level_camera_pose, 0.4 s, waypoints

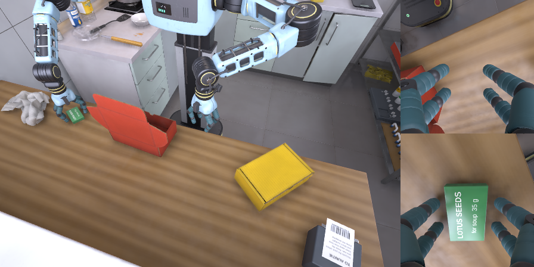R -568 711 668, 0 100 0, 77 0 64, 68, tips 18 -42 131, 19 42 131, -19 42 131, -19 -42 131. L 19 594 518, 0 100 0, 76 0 -65, 42, tips 18 28 132, 19 -31 132, -19 -31 132, -19 31 132. Base. Camera 730, 1 79 62, 100 -1 0
R358678417500600500577500564068t500500500i500500500m500500500r500500500 L505648379500600500576500435042t500500500i500500500m500500500r500500500 B500500500

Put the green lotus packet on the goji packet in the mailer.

R358678417500600500577500564067t500502500i500498500m500498500r500502500 L505648380500600500576500435020t500489499i500511499m500511499r500489499
